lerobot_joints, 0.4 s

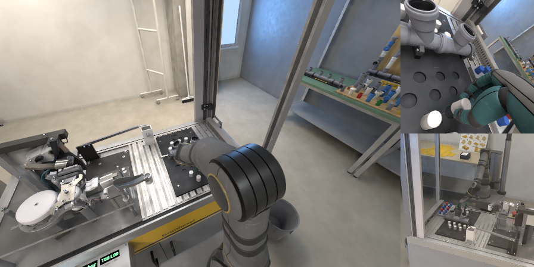R joints -21 4 -19 130 -53 37 99, 429 -67 39, 0 0 -100, 57 -82 0, 15, tips 13 26 104, 18 54 105, 3 54 105. Torso joints 497. Base. Camera 16 123 619, 69 -33 -65, -43 -90 0
{"j1.pos": -21.0, "j2.pos": 4.1, "j3.pos": -19.1, "j4.pos": 130.0, "j5.pos": -53.5, "j6.pos": 37.3, "j7.pos": 98.8, "grip.pos": 19, "thumb_x.pos": 12.6, "thumb_y.pos": 26.1, "thumb_z.pos": 104.1, "index_x.pos": 18.0, "index_y.pos": 53.7, "index_z.pos": 104.9, "middle_x.pos": 3.1, "middle_y.pos": 53.6, "middle_z.pos": 105.1, "t1.pos": 497.0, "forward.pos": 0.0, "left.pos": 0.0, "turn_left.pos": 0.0}

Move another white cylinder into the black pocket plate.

{"j1.pos": -20.1, "j2.pos": 5.0, "j3.pos": -18.2, "j4.pos": 113.7, "j5.pos": -40.7, "j6.pos": 46.9, "j7.pos": 84.4, "grip.pos": 0, "thumb_x.pos": 12.9, "thumb_y.pos": 30.4, "thumb_z.pos": 103.2, "index_x.pos": 18.0, "index_y.pos": 49.7, "index_z.pos": 103.9, "middle_x.pos": 3.2, "middle_y.pos": 52.3, "middle_z.pos": 104.8, "t1.pos": 497.0, "forward.pos": 0.0, "left.pos": 0.0, "turn_left.pos": 0.0}
